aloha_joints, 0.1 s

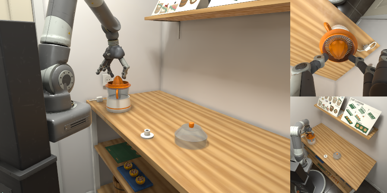R joints -6 13 8 108 -19 57 -91, 582 115 216, 18 2 -98, -4 100 1, 60, tips 0 -43 176, 30 123 159, 0 40 178, -30 123 158. Torso joints 760. Camera -436 -673 434, 83 49 -26, 51 -86 1
[-0.109, 0.227, 0.135, 1.880, -0.339, 0.996, -1.589, 0.40, 0.000, -0.043, 0.176, 0.030, 0.123, 0.159, 0.000, 0.040, 0.178, -0.030, 0.123, 0.158, 0.760]

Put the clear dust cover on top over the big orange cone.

[-0.088, 0.186, 0.125, 1.858, -0.349, 1.085, -1.624, 0.37, 0.000, -0.041, 0.176, 0.030, 0.124, 0.158, 0.000, 0.038, 0.178, -0.030, 0.124, 0.157, 0.760]
